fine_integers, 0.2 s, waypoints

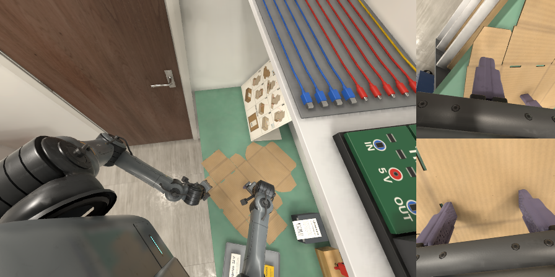R 429 -58 15, 1 0 -100, 2 100 0, 94. L 265 127 48, 36 0 -93, 93 -2 36, 0. Base. Camera 199 43 970, 26 29 -92, 75 -67 0
42878,-5767,1485,264,31356,4,9376,26547,12730,4837,20415,20001,3772,0,0,0,0

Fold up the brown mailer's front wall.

42209,-6018,596,217,31445,-15,9400,26897,12539,2231,20340,19911,3886,0,5,-1,-1
